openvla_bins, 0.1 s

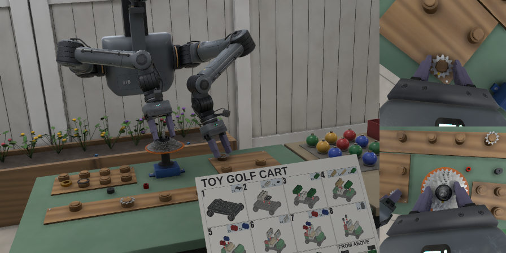R -92 32 1473, 27 95 -17, -89 18 -42, 55. L 129 101 1597, 38 92 -10, -74 23 -64, 53. Base. Camera 581, -6 -96 -28

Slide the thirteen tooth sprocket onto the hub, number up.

128 128 128 128 128 128 149 128 127 128 128 128 128 118 128 128 128
